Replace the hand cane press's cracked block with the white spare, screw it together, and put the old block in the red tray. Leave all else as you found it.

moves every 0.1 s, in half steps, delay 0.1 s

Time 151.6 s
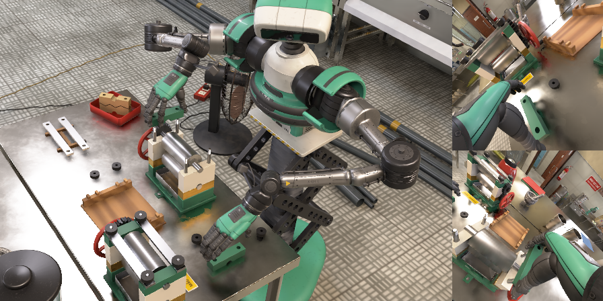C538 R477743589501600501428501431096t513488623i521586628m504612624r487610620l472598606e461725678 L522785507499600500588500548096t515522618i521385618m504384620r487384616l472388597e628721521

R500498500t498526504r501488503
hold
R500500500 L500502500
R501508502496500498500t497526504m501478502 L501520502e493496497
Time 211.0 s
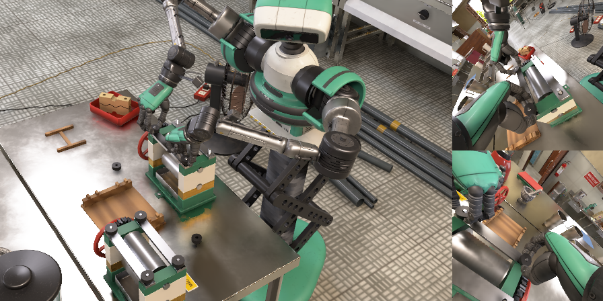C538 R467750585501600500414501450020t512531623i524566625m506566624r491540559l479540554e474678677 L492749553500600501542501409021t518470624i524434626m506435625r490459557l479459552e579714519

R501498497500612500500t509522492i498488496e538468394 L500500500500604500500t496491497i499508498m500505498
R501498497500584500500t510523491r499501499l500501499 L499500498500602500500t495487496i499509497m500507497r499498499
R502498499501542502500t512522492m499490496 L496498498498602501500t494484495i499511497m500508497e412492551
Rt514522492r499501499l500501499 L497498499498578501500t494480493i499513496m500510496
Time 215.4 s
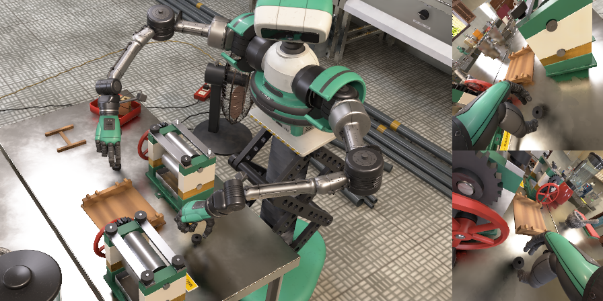C538 R435787591501600501511500401040t515519624i523574626m506575625r490540566l479539560e462716688 L501786519499600501591501459041t516481624i523425625m507425625r490460566l478461559e605723516

hold
R500510500 L504510502
R501524502 L508526504
R502534503 L509536506
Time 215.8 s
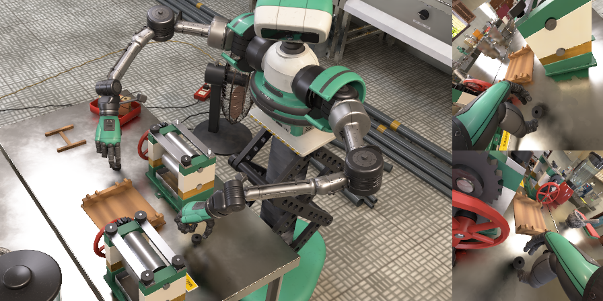C538 R435790591501600501511501401040t515519624i523574626m506575625r490540566l479539560e461717688 L502789520499600501591501458041t516481624i523425625m507425625r490460566l478461559e605724516

R501534502 L505534504
R500524500 L503524501
L500512500
L500502500
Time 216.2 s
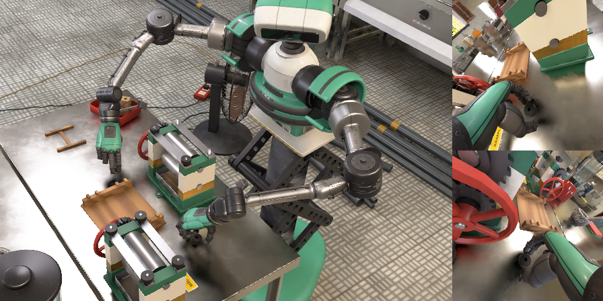C538 R435794592501600501511501401040t515519624i523574626m506575625r490540566l479539560e461720687 L502793520499600501591501459041t516481624i523425625m507425625r490460566l478461559e605726516

hold
Ri500498500m500499500
R500500500t500506500i500494500m500494500 Lt499495500i500506500m500506500
Rt500511500i500494500m500489500 Lt499489500i500511500m500511500
Rt500506500i500494500m500495500 Lt500496500i500501500m500501500r500500499
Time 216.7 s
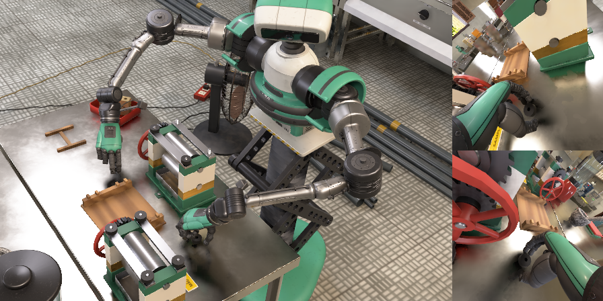C538 R435794592501600501511501401029t515525624i523569626m506569626r490540566l479539560e461720687 L502793520499600501591501459030t515476624i523431626m507431625r490460566l478461559e605726516

Rt500504500i500495500m500495500 Lt501491498i500504499m499503499r500500498l501500498
Ri500498499m500498499 Lt500502500i500504500m500504500r500499500l501500500
Rt501509497i500496498m500495498r500500498l500500498 Lt500497499i500505499m500504499
Rt502515495i499494498m500494497r500500497l501500497 Lt501490498i499506499m500504499r500499498l500499498
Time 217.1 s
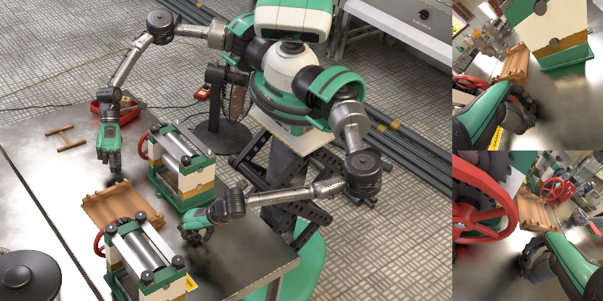C538 R435794592501600501511501401024t515527625i524566625m506565625r490540566l479539560e461720687 L502793520499600501591501459025t515474624i524434626m506434625r490460565l479461559e605726516

Rt502516495i499493498m500493497 Lt502483495i499506498m499505498r500500497l500500497
Ri499492498r500500497l501501497 Lt501489498i500503499m500502499r500500497l501500497
Ri499491498r500500497 Li500506499m500504499r500500497l501499498
R501486502m499493498l500500498 L500488500r500500497l501499498
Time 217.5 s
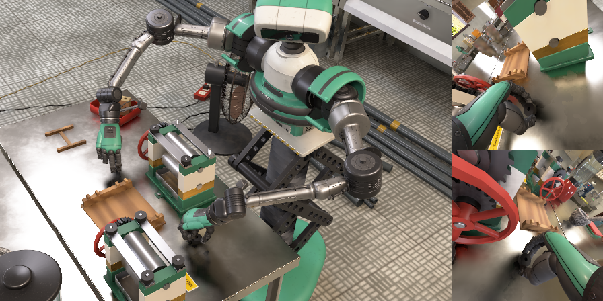C538 R435794592501600501511501401021t515529623i524566625m507564624r490540562l479540556e461720687 L502793520499600501591501459022t515471623i524433625m506434624r490459562l479461556e605726516

R501468502r500500497l500500498 L500468500m500505499r500500497l500500498
R500440500500492500500e502478506 L500444507498488501500i499507498r500500497l500500498
R501418502500478500500t501514496m500494498r500501497l500501498e501472497 L502424518498472501500
R501400502500464500500 L503412529500456500500t501489497r500499498l500499498
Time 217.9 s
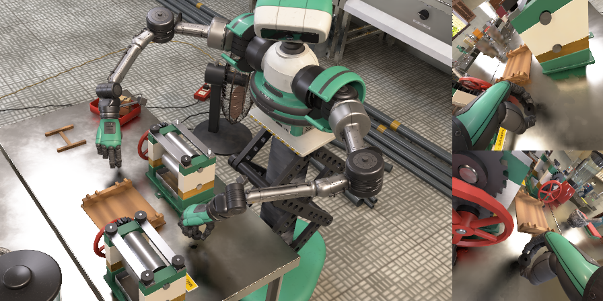C538 R435786591501600501515500401021t515529623i524566625m506563625r491540559l479540553e462716688 L502786521499600501593501464022t515472624i524434625m506435625r490459559l479460553e608723516

R500390500500454500500 L504408538500442500500t502487496
R502388499500448500500r499501499l500501499 L504412543500434500500t502486496i498508498m500505498r499499498
R502386499500446500500e500468452 L503410544500432500500t502484496i498509498m500506498l500499499
R500388500500446500500 L503408541502430499500t502485496r499499499
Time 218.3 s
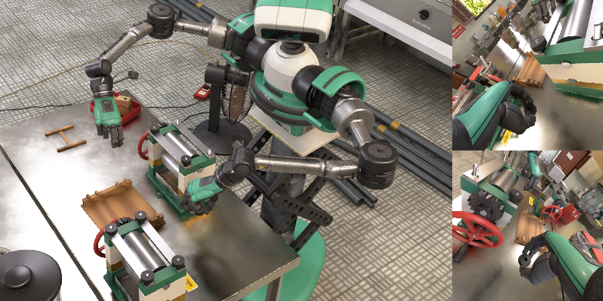C538 R435764592500600500546500411021t515529623i524566625m506564625r490542557l479541552e461711682 L503768528499600499600501503022t515471624i524434626m507435625r490458557l479459551e613716517

R500386500500446500500r500501499l500501499 L503408541502430499500e473456499
R510392501502442499500 L504412543502430499500r500499499e458452502
R523396502503438501500 L504412545500432500500e446444505
R549418506503438501500 L505422552502432499500
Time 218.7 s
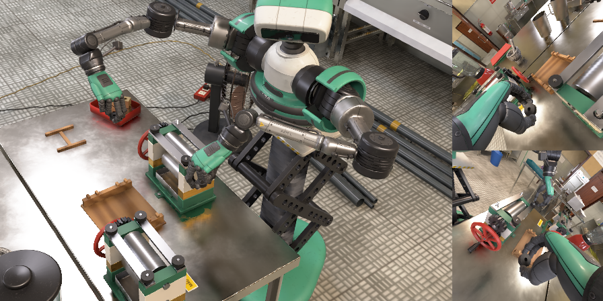C538 R437741592501600500577499436021t515529623i524566625m506564625r490543556l478542551e463704669 L505750537499600499587501550022t516471624i524434626m507435625r490457556l478458551e606707517

R580448509503438501500 L506434560502432499500
R603480514502440499500 L508454574501432497500
R613498514500442500500e501490516 L509472585501432497500e401436535
R613512514502446499500e500492514 L509492590502434496500e406424550
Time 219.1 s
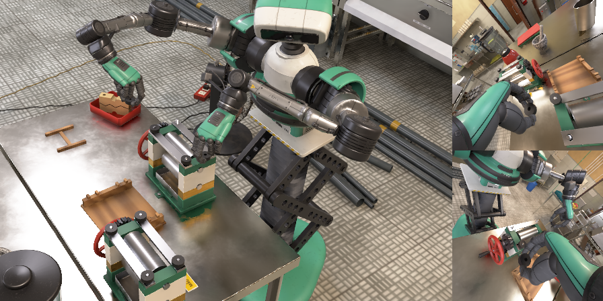C538 R453732593500600500597500475021t515529623i524566625m506564625r490543556l478542551e464702668 L507738549499600499554501584022t516471624i524434626m507435625r490457556l478458551e589695522

R613518514502446499500e500496507 L511506589503438498500e415422561
R607528513502450499500e499508498 L508522567502454499500e440438554
R596532511502454499500e498508494 L504532536502476499500e467462536
R569540507501468497500 L501530512e488482518
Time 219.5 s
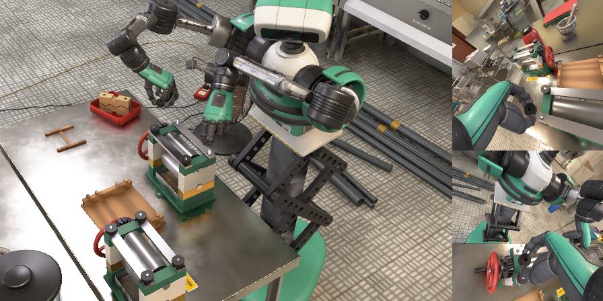C538 R475736596500600500599500512021t515529623i524566625m506564625r490543556l478542551e464702668 L509740564500600499519501598021t516471624i524434626m507435625r490457556l478458551e576682532

R539542501501482497500 L501514502502498499500
R512534499 L500504500t501490498i499507498m499504499
R503516501
hold
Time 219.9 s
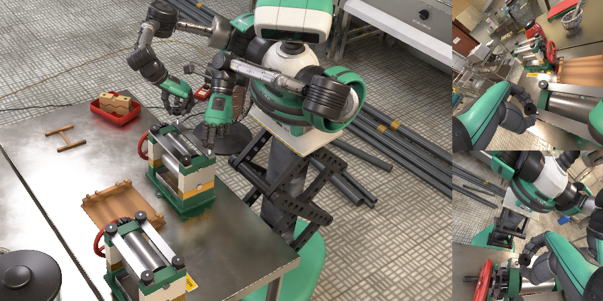C538 R482743597501600501597499524021t515529623i524566625m506564625r490543556l478542551e463704668 L509743565501600500517500598022t515471624i524434626m506435625r490457556l478458551e576681533

Lt501489497
hold
R501504497 L502502499
R502510496 L502510499
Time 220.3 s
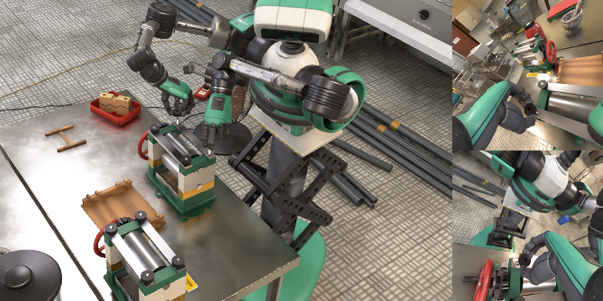C538 R482743596501600501597499523021t515529623i524566625m506564625r490543556l478542551e463704668 L509743565501600500518500598022t515471624i524434626m506435625r490457556l478458551e576682533

R502512496 L502512499
R502508499 L502510499
R500506500 L502506499
R501508502 L500508500
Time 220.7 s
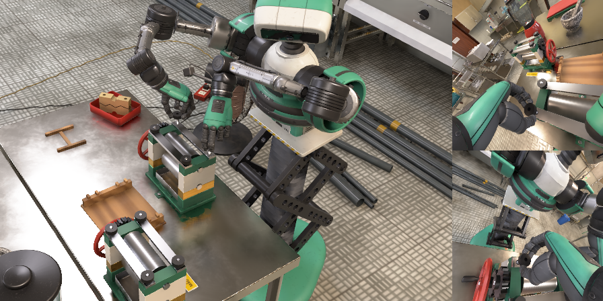C538 R482745596501600501597499523021t515529623i524566625m506564625r490543556l478542551e463705667 L509745564501600500517500598022t515471624i524434626m506435625r490457556l478458551e576682532

R501508502 L500508500
R500508500 L500508500
R500506500
L500502500
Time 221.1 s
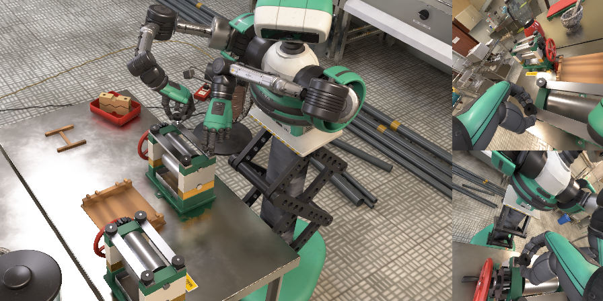C538 R482747596501600501597499523021t515529623i524566625m506564625r490543556l478542551e463706668 L509747564501600500517500598022t515471624i524434626m506435625r490457556l478458551e575683532

hold
hold
Rt503514496i498491497
R500504500t504522493i498487496m500490496 L500504500
